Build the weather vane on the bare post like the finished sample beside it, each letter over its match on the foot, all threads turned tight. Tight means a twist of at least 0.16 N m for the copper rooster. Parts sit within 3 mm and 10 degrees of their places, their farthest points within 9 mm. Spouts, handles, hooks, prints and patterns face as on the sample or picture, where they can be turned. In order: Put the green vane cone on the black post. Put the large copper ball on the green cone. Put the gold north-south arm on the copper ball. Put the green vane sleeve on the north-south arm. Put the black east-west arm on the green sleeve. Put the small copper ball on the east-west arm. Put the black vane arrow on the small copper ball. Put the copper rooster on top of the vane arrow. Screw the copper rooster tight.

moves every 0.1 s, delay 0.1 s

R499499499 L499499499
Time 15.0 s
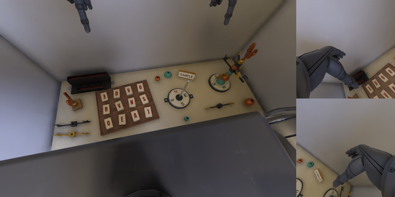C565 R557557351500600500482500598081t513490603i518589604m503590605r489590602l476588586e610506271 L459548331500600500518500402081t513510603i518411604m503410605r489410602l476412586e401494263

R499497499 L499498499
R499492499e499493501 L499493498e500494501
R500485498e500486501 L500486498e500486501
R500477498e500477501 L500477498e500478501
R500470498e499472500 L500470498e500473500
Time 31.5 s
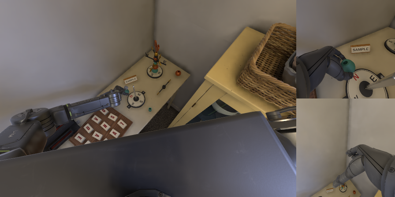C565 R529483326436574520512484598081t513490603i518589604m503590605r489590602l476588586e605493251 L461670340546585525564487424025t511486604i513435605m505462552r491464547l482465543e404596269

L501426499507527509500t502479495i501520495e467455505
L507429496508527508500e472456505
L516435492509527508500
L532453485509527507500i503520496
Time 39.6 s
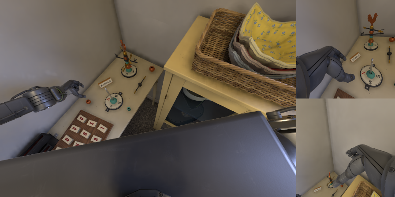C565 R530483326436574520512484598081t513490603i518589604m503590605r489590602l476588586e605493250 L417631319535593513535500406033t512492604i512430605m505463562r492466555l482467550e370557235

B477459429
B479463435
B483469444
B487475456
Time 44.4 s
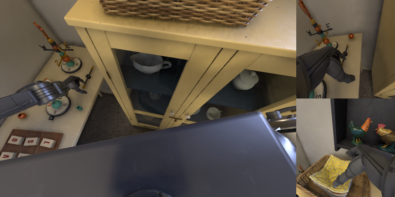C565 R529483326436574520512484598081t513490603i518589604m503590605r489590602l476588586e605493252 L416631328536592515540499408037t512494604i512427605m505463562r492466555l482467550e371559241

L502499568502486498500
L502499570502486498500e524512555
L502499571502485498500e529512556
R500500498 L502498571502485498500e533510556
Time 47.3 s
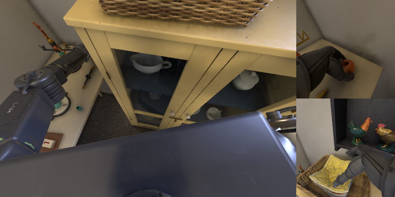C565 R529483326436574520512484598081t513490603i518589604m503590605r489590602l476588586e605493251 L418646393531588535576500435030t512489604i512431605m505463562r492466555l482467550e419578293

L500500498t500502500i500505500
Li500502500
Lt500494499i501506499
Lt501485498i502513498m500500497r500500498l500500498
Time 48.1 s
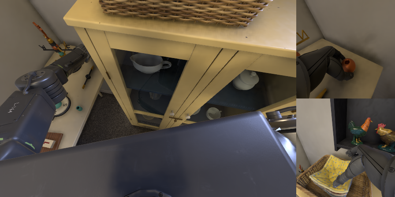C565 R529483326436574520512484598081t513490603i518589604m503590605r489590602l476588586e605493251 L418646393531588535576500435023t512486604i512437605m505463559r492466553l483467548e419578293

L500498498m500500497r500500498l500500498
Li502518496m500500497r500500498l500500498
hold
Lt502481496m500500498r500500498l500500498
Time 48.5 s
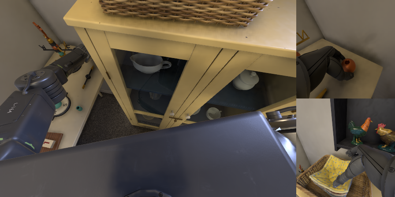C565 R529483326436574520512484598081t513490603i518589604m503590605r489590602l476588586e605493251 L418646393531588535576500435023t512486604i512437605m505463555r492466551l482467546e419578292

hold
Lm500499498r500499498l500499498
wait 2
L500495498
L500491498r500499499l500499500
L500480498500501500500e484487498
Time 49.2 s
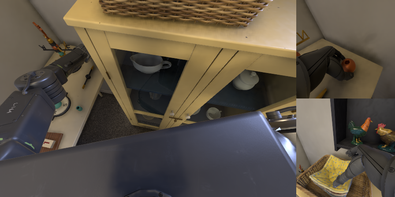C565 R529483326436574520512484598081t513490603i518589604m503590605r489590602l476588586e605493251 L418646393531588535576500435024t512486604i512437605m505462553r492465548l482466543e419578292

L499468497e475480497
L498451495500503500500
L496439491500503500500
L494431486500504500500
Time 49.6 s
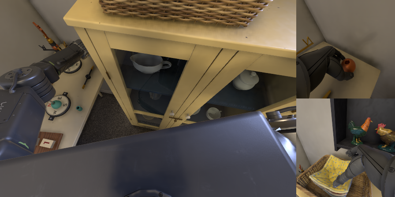C565 R529483326436574520512484598081t513490603i518589604m503590605r489590602l476588586e605493251 L418638393531588535575500434024t512486604i512437605m505462553r492465547l482465543e411573291

L491429481500505500500e456463480
L487431473500505500500e455464473
L484435465500505500500e455465467
L480442457500505499500
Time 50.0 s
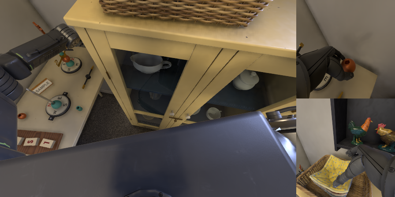C565 R529483326436574520512484598081t513490603i518589604m503590605r489590602l476588586e605493251 L415617388532588534572501431024t512486604i512437605m505462553r492465547l482465543e397562285

L476449450499505499500
L473459443499505499500
L471468438499505500500
L469477435500505500500
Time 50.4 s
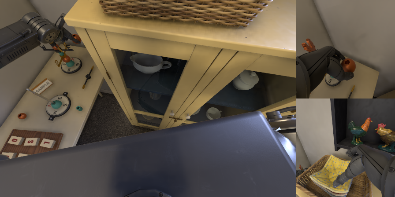C565 R529483326436574520512484598081t513490603i518589604m503590605r489590602l476588586e605493251 L408600374534588532569500427024t512486604i512437605m505462553r492465547l482465543e383553272

L468484433500505500500
L468490432499505499500
L468495432499505500500
L467497431499505500500
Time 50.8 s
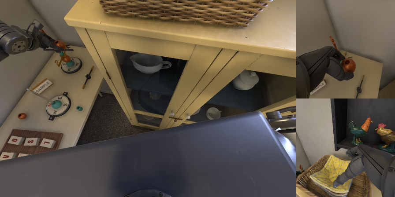C565 R529483326436574520512484598081t513490603i518589604m503590605r489590602l476588586e605493251 L398594354535588531565501424024t512486604i512437605m505462553r492465547l482465543e373550251

L467499431500505500500
L467499431500505500500
L468499432499505500500
L468499433499505500500e507492430
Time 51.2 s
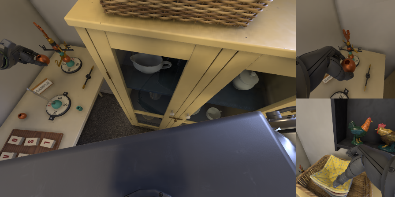C565 R529483326436574520512484598081t513490603i518589604m503590605r489590602l476588586e605493251 L388594333537588529561501421024t512486604i512437605m505462553r492465547l482465543e369548228

L469500436499505499500e511493436
L475504448e512495449
L482507463500503500500e509498465
L490508478
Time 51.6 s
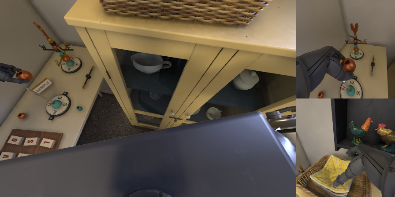C565 R529483326436574520512484598081t513490603i518589604m503590605r489590602l476588586e605493252 L378594313538588526557500418024t512486604i512437605m505462553r492465547l482465543e372545208

L495506488
hold
hold
hold
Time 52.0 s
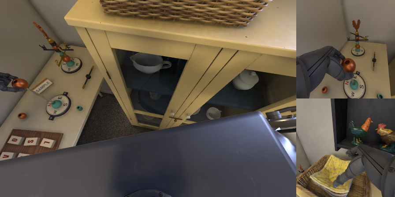C565 R529483326436574520512484598081t513490603i518589604m503590605r489590602l476588586e605493252 L376597308539589526556500417024t512486604i512437605m505462553r492465547l482465543e373545203

hold
hold
hold
L501499500
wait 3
L501502499501500499500
L501505498
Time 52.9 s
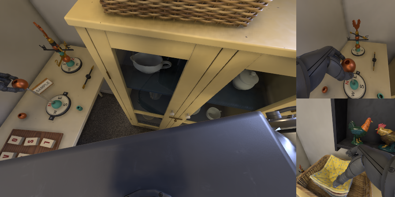C565 R529483326436574520512484598081t513490603i518589604m503590605r489590602l476588586e605493252 L376597308539589526556500417024t512486604i512437605m505462553r492465547l482465543e373545203

L501513498502500499500
L501519498501500499500
L501523498
L501523499
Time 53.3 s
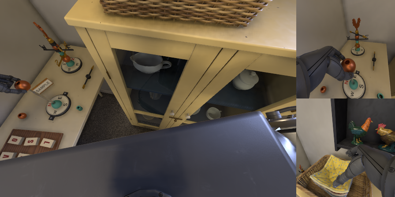C565 R529483326436574520512484598081t513490603i518589604m503590605r489590602l476588586e605493252 L376600308540588527556500417024t512486604i512437605m505462553r492465547l482465543e373545203

L501521499
L501520499
L501526499
L501536499
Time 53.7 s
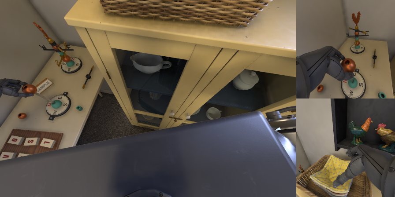C565 R529483326436574520512484598081t513490603i518589604m503590605r489590602l476588586e605493252 L376607308540588527556500417024t512486604i512437605m505462553r492465547l482465543e373546205

L501547499
L501553499
L501554499
L501550499
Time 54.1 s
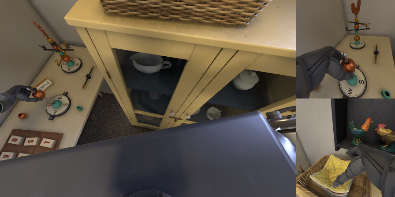C565 R529483326436574520512484598081t513490603i518589604m503590605r489590602l476588586e605493252 L376620308540588527556500417024t512486604i512437605m505462553r492465547l482465543e371547211

L501538499
L501525498t502486498i502514497
L501514499t501495499i501505499
Lt500501500i500499500
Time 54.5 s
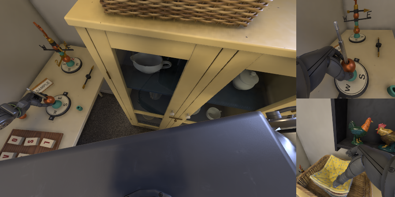C565 R529483326436574520512484598081t513490603i518589604m503590605r489590602l476588586e605493252 L376634308540587527556500417024t512486604i513437605m505462553r492465547l482465543e370550217

L501503499t500501500i500499500
Lt500502500i500498500
Lt500502500i500498500
Lt500505500i500494500m500500501r500500501l500501501
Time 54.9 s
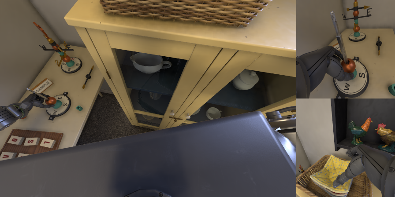C565 R529483326436574520512484598081t513490603i518589604m503590605r489590602l476588586e605493252 L376636308540588527556500417027t512488604i513435605m505462553r492465547l482465543e370551219

Lt500504500m500501505r500502503l500500502
Lm500502506r500501505l500502504
L500497498i500498500m500501506l500501502
L494490494502500502500t500502500i500498500m500500505r500500502l501502503
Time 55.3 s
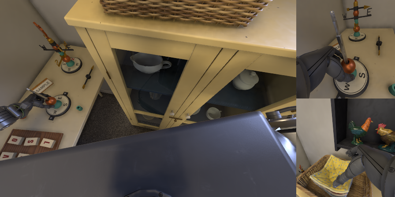C565 R529483326436574520512484598081t513490603i518589604m503590605r489590602l476588586e605493252 L376636308540588527556500417033t512492604i513430605m505463557r492466550l482466545e370551219

L487482488503500503500r500500502l501501503
L478471478507501507500m500500502
L474465467509504511500t501496500i500503500m500500501r500500503l500500502
L479471454509514515500t501494500i500505500
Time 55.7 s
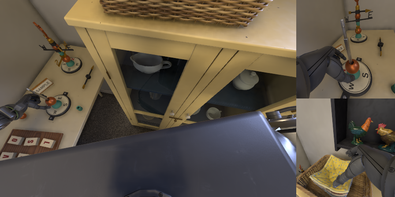C565 R529483326436574520512484598081t513490603i518589604m503590605r489590602l476588586e605493251 L372632305538588529556504417035t512494604i513428605m505463562r492466553l482468549e371549213

L489482442506524518500i500505500
L497493434501532518500t500495500i500505500
L502499430496536517500t500496500i500505500
L505502429491538514500t499500500i500501500
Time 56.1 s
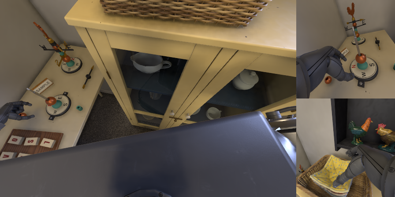C565 R529483326436574520512484598081t513490603i518589604m503590605r489590602l476588586e605493252 L367625289528591530536519409027t513488604i513433605m505464562r492466555l482467550e374542200

L506503428488538512500t500496500i500505500
L506504428485538509500t500499500i500501500
L505504428484538508500t500495499i500505499
L506504428483538507500t500499500i500499500
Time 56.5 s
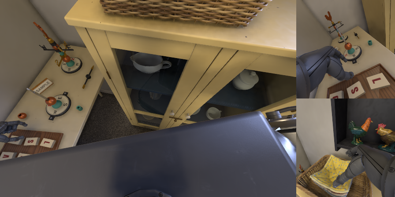C565 R529483326436574520512484598081t513490603i518589604m503590605r489590602l476588586e605493252 L367626267521597511495512401022t513485604i513438605m505464562r492466555l482467550e377530198

L505504428483538506500
L506505428482538505500
L506505427482538503500t500501500
L506505428481538502500
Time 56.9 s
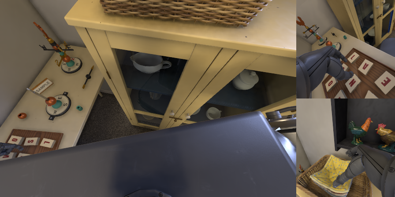C565 R529483326436574520512484598081t513490603i518589604m503590605r489590602l476588586e605493252 L369627244513598486456493411021t513484604i513437605m505464562r492466555l482467550e378522201

L506504427481538501500
L506504427482538500500
L506504427482538498500
L506505427483538497500
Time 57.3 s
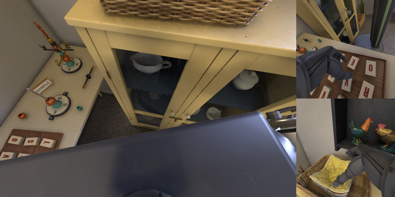C565 R529483326436574520512484598081t513490603i518589604m503590605r489590602l476588586e605493252 L370629221500594465425477438022t513484604i513437605m505464562r492466555l482467550e378518205

L506505427484538495500
L506505426486538493500e495505510
L506504426488538490500e494510507
L506504426493539486500
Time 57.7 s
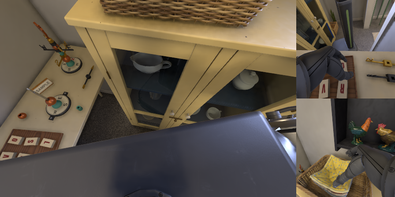C565 R529483326436574520512484598081t513490603i518589604m503590605r489590602l476588586e605493252 L371630198487587453406474478022t513484604i513437605m505464562r492466555l482467550e377518209

L505504425497539483500
L504507427503538481500
L504511432507535480500
L503517449508526485500
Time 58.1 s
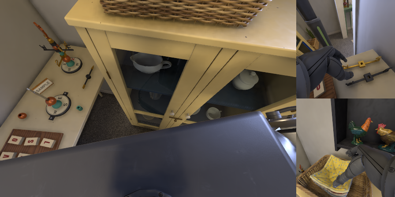C565 R529483326436574520512484598081t513490603i518589604m503590605r489590602l476588586e605493252 L372632175481588456402489519022t513484604i513437605m505464562r492466555l482467550e376522209

L503521468
L502518484502507496500
L501513493
hold
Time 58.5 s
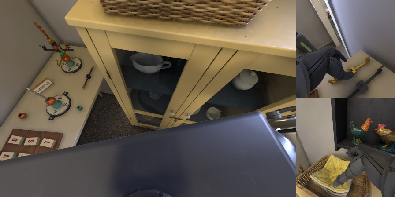C565 R529483326436574520512484598081t513490603i518589604m503590605r489590602l476588586e605493252 L372638162485593466408500540022t513484604i513437605m505464562r492466555l482467550e374529208

hold
hold
hold
hold
R501498500 L501500500
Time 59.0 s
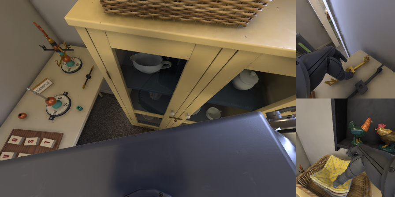C565 R529483326436574520512484598081t513490603i518589604m503590605r489590602l476588586e605493252 L372639162485593466409500541022t513484604i513437605m505464562r492466555l482467550e373531208

R501496500e500496500 Le500500498
R502492500e500493500 Le499500499
R502489500e501489500 Le498500500
R502485499e501485500 Le497501502
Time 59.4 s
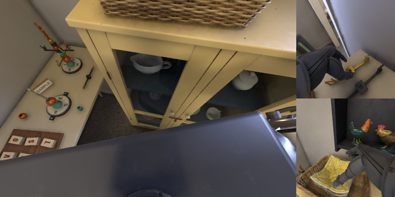C565 R529483326436574520512484598081t513490603i518589604m503590605r489590602l476588586e605493252 L372641162485593466409500541022t513484604i513437605m505464562r492466555l482467550e373532208

R501482500e501482500 Le496501503
R501479500e500479500 Le496501504
R501477500e500476500 L501501500e496502505
R501474500e500474500 Le496502506
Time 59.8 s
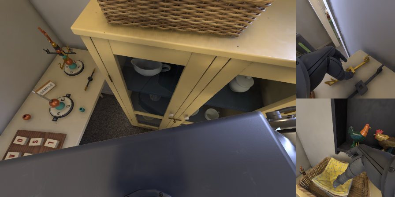C565 R529483326436574520512484598081t513490603i518589604m503590605r489590602l476588586e605494252 L372646162485593466409500541022t513484604i513437605m505464562r492466555l482467550e372538209

R501472500e500472500 Le497502507
R501471499e500471500 Le498502508
R501471500e500471500 Le499502508
R501471500e500471500 Le500502508
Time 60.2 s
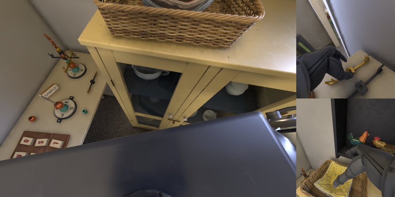C565 R529483326436574520512484598081t513490603i518589604m503590605r489590602l476588586e605494252 L372655161485593466409500541022t513484604i513437605m505464562r492466555l482467550e371547211

R501471500e500472500 L500499500e501503508
R502471500e500472500 Le502503508
R502473500e501472500 Le503503508
R502475499e501474500 Le504503507
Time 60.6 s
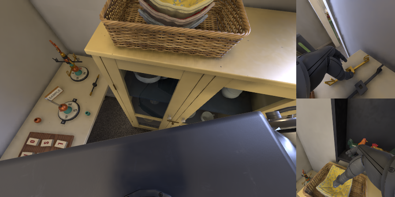C565 R529483326436574520512484598081t513490603i518589604m503590605r489590602l476588586e605493252 L372663161485593466409500541022t513484604i513437605m505464562r492466555l482467550e371556213

R501478499e501477500 L501499500e504502505
R501481499e500480500 Le504502504
R501484500e500484500 Le504501503
R501487500e500487500 L501499500
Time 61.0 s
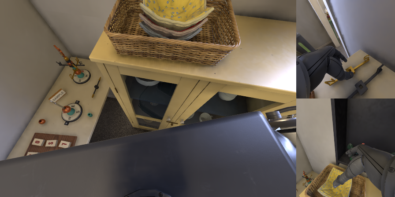C565 R529483326436574520512484598081t513490603i518589604m503590605r489590602l476588586e605494252 L372672162485593466409500541022t513484604i513437605m505464562r492466555l482467550e373565215

R501491500e500491500
hold
hold
hold
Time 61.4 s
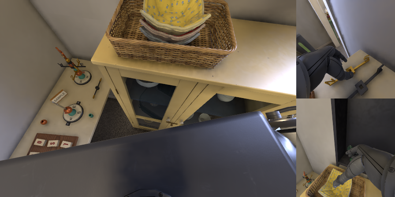C565 R529483326436574520512484598081t513490603i518589604m503590605r489590602l476588586e605493252 L372674162485593466409500541022t513484604i513437605m505464562r492466555l482467550e373568216

hold
L502506499
L504514498500499500500
L504520498
L503522498
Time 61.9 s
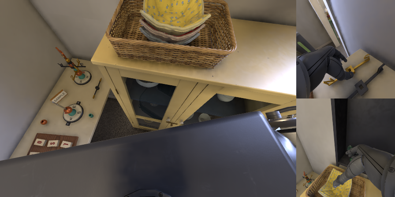C565 R529483326436574520512484598081t513490603i518589604m503590605r489590602l476588586e605493252 L373677161485593466408500540022t513484604i513437605m505464562r492466555l482467550e374570216

L502518499
L501513500t500498500i500503500
L501507500t500495500i500505500
L501504500i500505500
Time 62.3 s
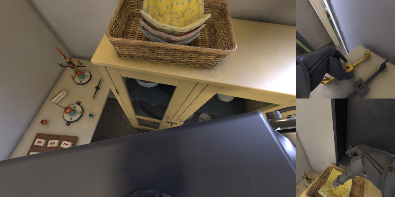C565 R529483326436574520512484598081t513490603i518589604m503590605r489590602l476588586e605493252 L373683161485593465408500540020t513484604i513438605m505464562r492466555l482467550e377577216

Lt500496500i500505500
L501501500t500502500i500505500
Li500505500
Li500505500
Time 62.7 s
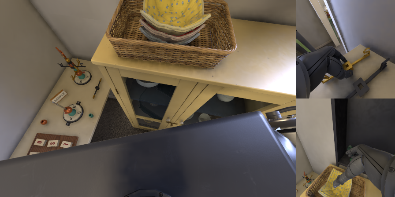C565 R529483326436574520512484598081t513490603i518589604m503590605r489590602l476588586e605493252 L373684161485593466408500540015t513481604i513444606m505464562r492466555l482467550e377578216

Lt500499500i500502499
Lt501492499i501506498m500500499r500500499
Lt501485497i502511496m500500497r500500497l500499498
Lt502481495i503517494l501500498
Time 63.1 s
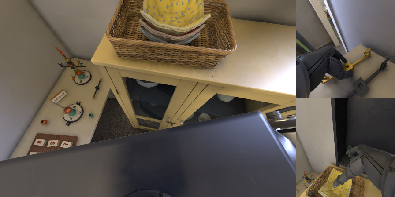C565 R529483326436574520512484598081t513490603i518589604m503590605r489590602l476588586e605493252 L373684161485593466408500540013t513481604i513447605m505463562r492466555l482467550e377578216

Lt501483495m500500497l501500498
L501496499m500500497r500500498l501500498
L501492499r500500498
L500482500t502484496m500500497r500500498l500500498
